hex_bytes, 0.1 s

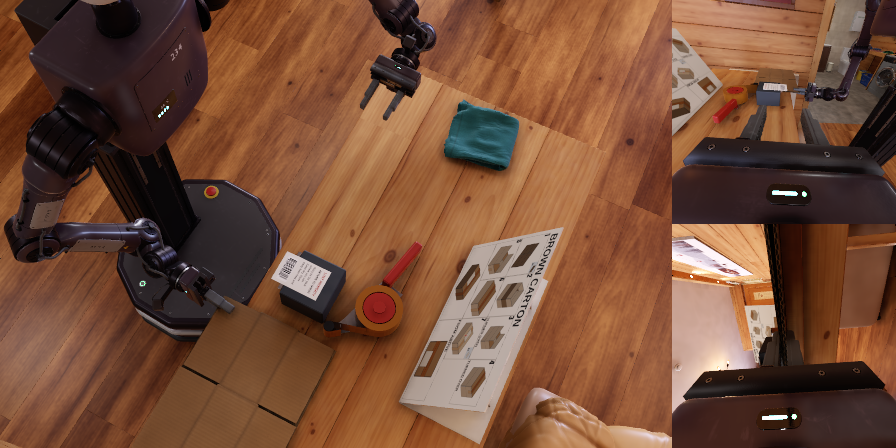R -244 1620 533, 82 0 -57, 0 100 -1, 7. L 95 1417 950, -50 15 -85, -86 0 51, 49. Base. Camera 1624, 0 91 42, 100 0 0

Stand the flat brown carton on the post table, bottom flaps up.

800800800800800800CC68008008008008008008D0800800800
